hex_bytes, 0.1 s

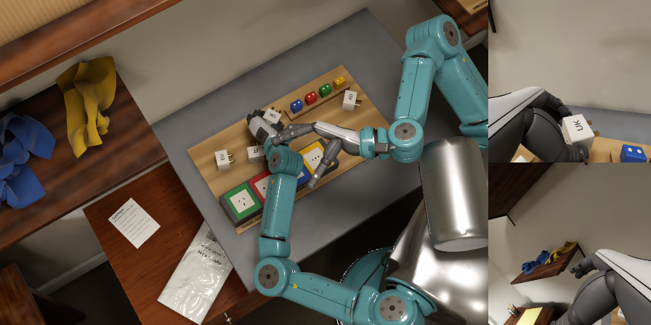R 53 1095 450, -78 30 -54, -57 -1 82, 96, tips 15 -12 123, 21 106 124, 4 106 125. L 7 1468 733, 25 73 63, 87 11 -47, 38, tips 15 -19 124, 21 -72 125, 4 -73 125. Base. Camera 2421, -4 92 38, 100 4 0

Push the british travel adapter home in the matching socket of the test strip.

80080080080080080000080080080080080080080080080083D81878E7F57C08D2C1C800800800800800800800800800800800800
